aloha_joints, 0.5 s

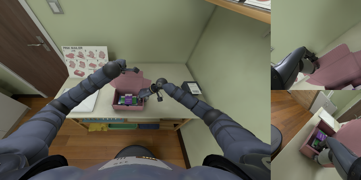R joints 42 30 -58 87 77 -65 -50, 493 -60 833, 0 1 -100, 3 100 1, 4, tips 15 36 125, 21 55 125, 4 55 125, -12 54 122, -27 54 110. L joints 52 26 -53 114 12 -88 55, 593 75 1050, 34 -1 -94, -94 4 -34, 0, tips 16 -40 124, 23 -52 125, 4 -53 125, -12 -54 122, -27 -57 109. Torso joints 744. Base. Head 0 52. Camera 124 0 1449, 62 0 -79, 0 -100 0
[0.902, 0.453, -0.931, 1.983, 0.210, -1.527, 0.964, 0.00, 0.016, -0.040, 0.124, 0.023, -0.052, 0.125, 0.004, -0.053, 0.125, -0.012, -0.054, 0.122, -0.027, -0.057, 0.109, 0.737, 0.520, -1.004, 1.521, 1.352, -1.133, -0.865, 0.04, 0.015, 0.036, 0.125, 0.021, 0.055, 0.125, 0.004, 0.055, 0.125, -0.012, 0.054, 0.122, -0.027, 0.054, 0.110, 0.744, 0.000, 0.000, 0.000, -0.001, 0.907]

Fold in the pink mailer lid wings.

[0.801, 0.502, -0.996, 2.097, -0.058, -1.447, 1.060, 0.00, 0.019, -0.067, 0.112, 0.020, -0.039, 0.119, 0.005, -0.047, 0.121, -0.011, -0.049, 0.119, -0.025, -0.054, 0.108, 0.733, 0.517, -1.004, 1.512, 1.351, -1.127, -0.868, 0.00, 0.018, 0.066, 0.112, 0.020, 0.040, 0.119, 0.004, 0.050, 0.122, -0.012, 0.049, 0.119, -0.026, 0.051, 0.109, 0.744, 0.000, 0.000, 0.000, -0.003, 0.907]
